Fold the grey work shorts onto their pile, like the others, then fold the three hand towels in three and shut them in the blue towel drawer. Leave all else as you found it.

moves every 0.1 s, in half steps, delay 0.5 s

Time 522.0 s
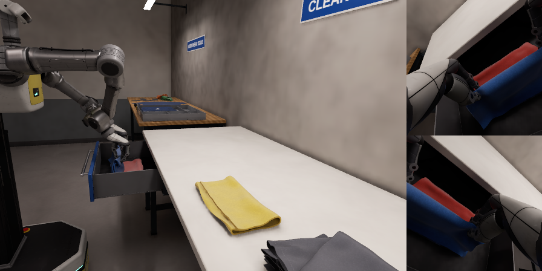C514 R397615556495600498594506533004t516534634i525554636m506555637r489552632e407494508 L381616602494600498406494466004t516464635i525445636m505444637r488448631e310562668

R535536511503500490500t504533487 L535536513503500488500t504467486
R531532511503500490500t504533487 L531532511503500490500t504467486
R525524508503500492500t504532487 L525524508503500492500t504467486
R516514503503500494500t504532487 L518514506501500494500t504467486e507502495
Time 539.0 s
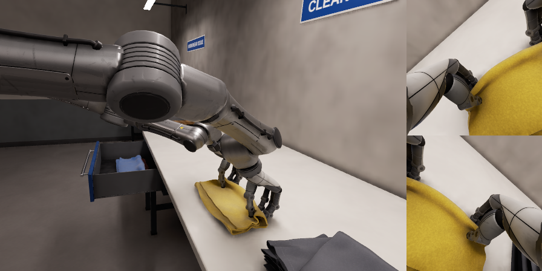C514 R544599410492600497594509534015t515529635i525560637m507558637r488554632e479504340 L528599455492600497406491467017t515472635i525436636m507442637r488448631e422538474

Rt504532488i495483492 Lt503470488
Rt503531489 Lt503470488i498514494m499512494
Rt503531488i495482492m500490495 Lt503470488i498515494
Rt504531488i493484493m500489495 Lt503470488
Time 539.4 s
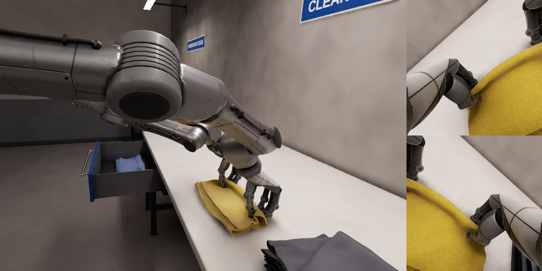C514 R544599410492600497594509534010t515531635i525557636m506557636r488553632e479504340 L527599455492600497406491467008t516467634i525443634m507443636r489447632e422538474

Rt504532488 Lt503470488m498513494
Rt504532488 Lt503469488i498515493
R496506498t504532488m498489495 L496504500t504469488
R494502497500500498500t504533488 L496500500502500498500t504469488
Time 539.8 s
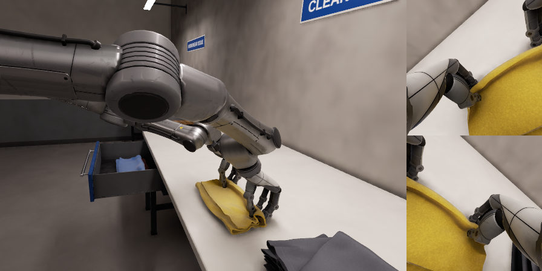C514 R544599410492600497594509534005t516534634i528554635m506556636r488553632e479504340 L527599455492600497406491467006t516465634i524443634m507443636r488447632e422538474

R490490495500500496500t504532488 L492490499t504469488
R488476495500500496500t504533487i492485493m499488494 L488476499502500496500t504469488i495514494
R484464495501500494500t504532487 L486462497501500494500t504469488m502513494
R481456492503500494500t504532487i493482492e501452494 L482454494501500494500t504469488
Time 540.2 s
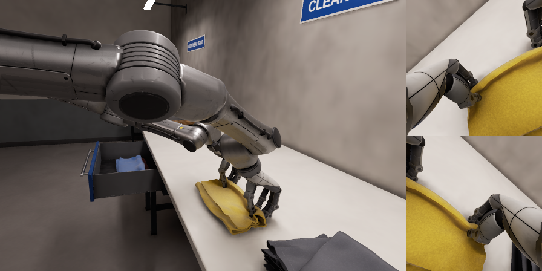C514 R544599410492600497594509533004t516533634i529552635m507555636r488554632e479504341 L527599455492600497406491467006t516466634i525444635m504444636r488447632e422538474

R479452492503500494500t504531488i498479491 L480452494503500494500t504469488i497516493
R479452492501500494500t504531488 L478454494503500494500t504468488i498517493m498514494e492484521
R477458492500500496500t504531487 L479460492t504468488
R479464492500500496500t504532487 L480464494500500496500t504467487i497517493
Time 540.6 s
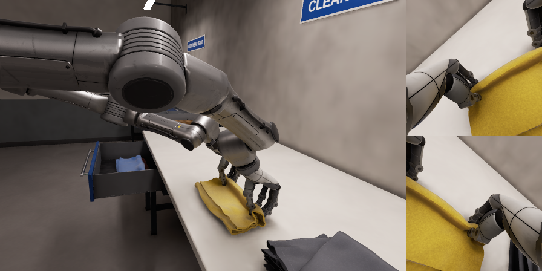C514 R543596409494600498594507533004t516535634i524556636m504554636r488553631e480500339 L527596455494600498406493467005t516465634i525444635m504444637r488447632e421537477

R484474495t504532487 L485474493t504466487i493514494
R488482497t504532487 L488484497t504466486
R492492497500500500500t504531487 L494492497500500500500t504466487
R496496498t504531487 Lt504465487
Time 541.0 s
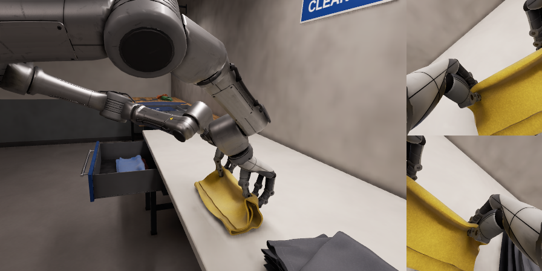C514 R539587408499600499594502534003t516535634i526555636m504554636r488552631e479487338 L523586454498600499406498467005t516465634i527445635m510444637r488447632e418535482

Rt504532487 L498498498t504465487
Rt504532487 Lt504465486
Rt504532487 Lt504465486i492515493
Rt504531487 Lt504465486
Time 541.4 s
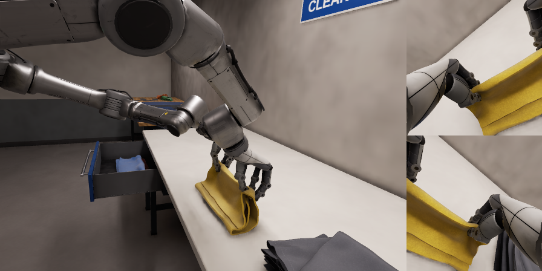C514 R537582407500600500594500534003t516535634i526555636m504554636r488552631e479480336 L520582453500600499406500467004t516466635i529447635m510445638r488447632e416534486

R494492497t504531487 L496492498t504465486
R492484497t504532487 L494484497t504465486
R488468495t504532487 L488468497t504465486m496514492
R482454494t504532487 L482452494t504465486
R475442492t504532487 L475442492t504465486
R469438489t504531487 L469440489t504465486e499472516
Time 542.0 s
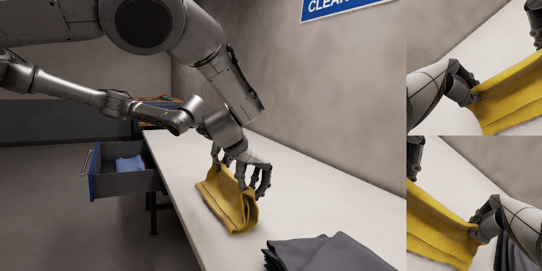C514 R537582407500600500594500534003t516535634i526555636m504554636r488552631e479480336 L521582453500600499406500467004t516466635i528446635m510444638r488447632e416534486

R461440486t504531487 L463442487t504465486
R457446486500500504500t504532487 L459444486500500502500t504465486
R449450483t504532487 L451448484500500504500t504465486
R443452481498500504500t504532487e482452480 L443450481499500506500t504465486
